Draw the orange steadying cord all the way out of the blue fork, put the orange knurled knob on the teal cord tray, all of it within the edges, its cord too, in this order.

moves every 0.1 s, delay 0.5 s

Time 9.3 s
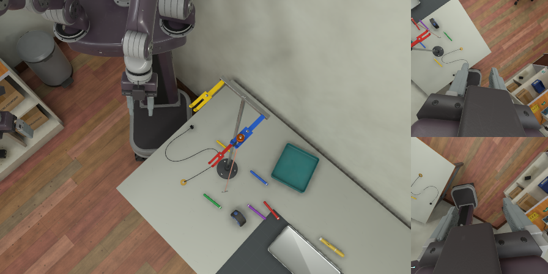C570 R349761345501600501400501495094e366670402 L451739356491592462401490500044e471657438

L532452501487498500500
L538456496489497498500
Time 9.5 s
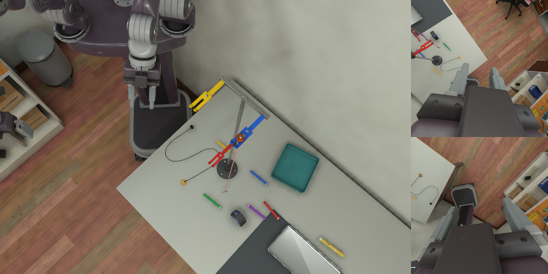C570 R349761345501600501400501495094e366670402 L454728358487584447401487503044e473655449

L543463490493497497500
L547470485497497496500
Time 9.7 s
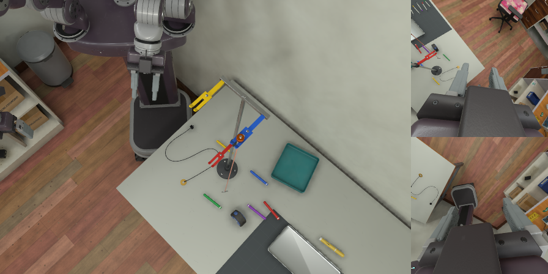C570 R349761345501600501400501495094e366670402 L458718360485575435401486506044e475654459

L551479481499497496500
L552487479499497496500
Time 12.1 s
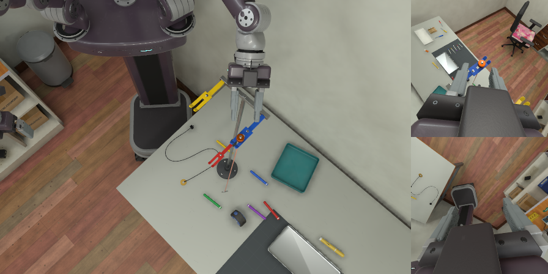C570 R349761345501600501400501495094e366670402 L522696331496564423400500505044e487656434

L499503496
L499502498
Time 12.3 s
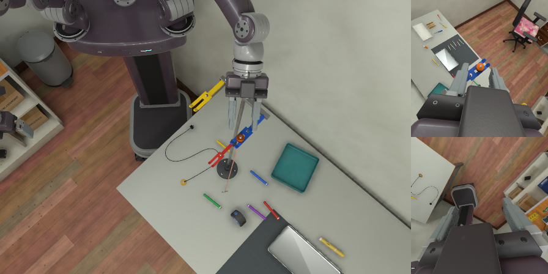C570 R349761345501600501400501495094e366670402 L521700326497569427400500505044e489658429

hold
hold
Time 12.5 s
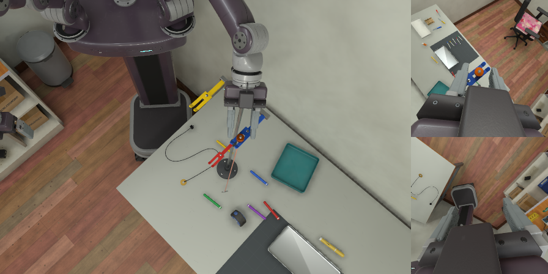C570 R349761344501600501400501495094e366669402 L521703323496571430400500505044e490659425

L500499501500500500460
L500499502500500500460
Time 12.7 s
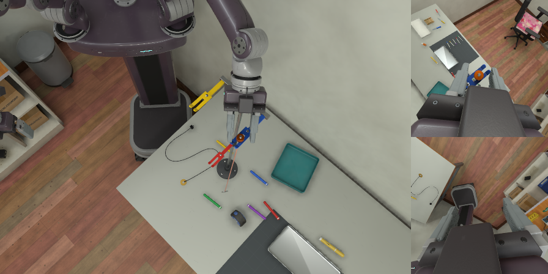C570 R349761345501600501400501495094e366669403 L521704321496571430400500505044e491660423

L501499502500500500473
hold
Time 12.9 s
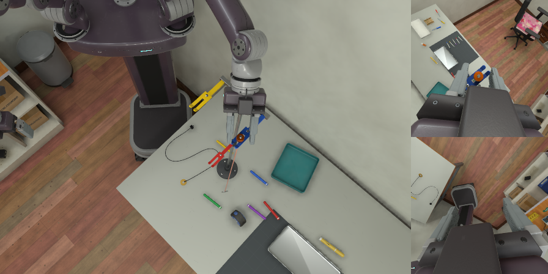C570 R349761345501600501400501495094e366669403 L520704321496571430400500505044e491661422

hold
hold
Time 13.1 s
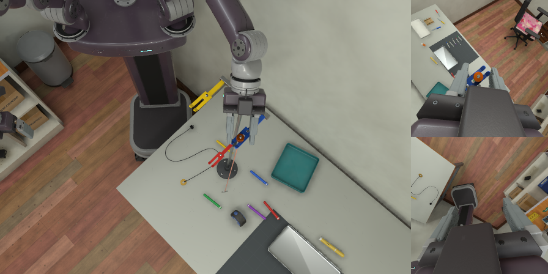C570 R349761345501600501400501495094e366669403 L520704320496571430400500505044e491661422

hold
hold
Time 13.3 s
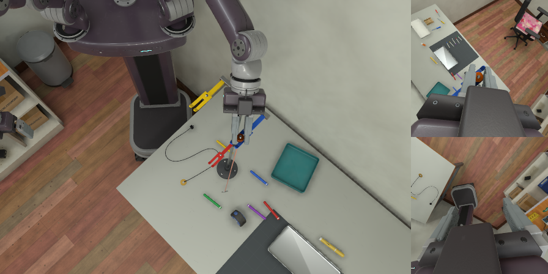C570 R349761345501600501400501495094e366669403 L520704321496571430400500505018e491661422

hold
hold
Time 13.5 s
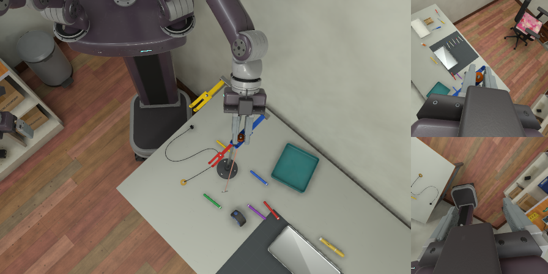C570 R349761345501600501400501495094e366669403 L521704321496571430400500505018e491661422

L499498503
hold
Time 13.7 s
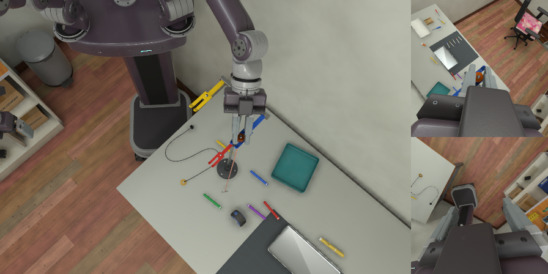C570 R349761345501600501400501495094e366669403 L521704321496571430400500505018e491661422

hold
hold
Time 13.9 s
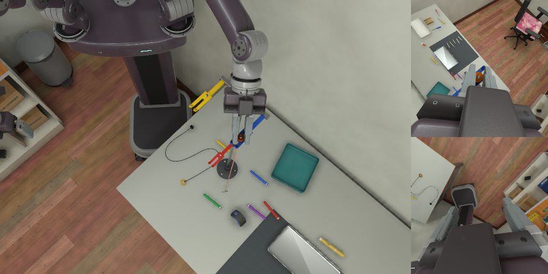C570 R349761345501600501400501495094e366669403 L521704321496571430400500505018e491661422

hold
hold
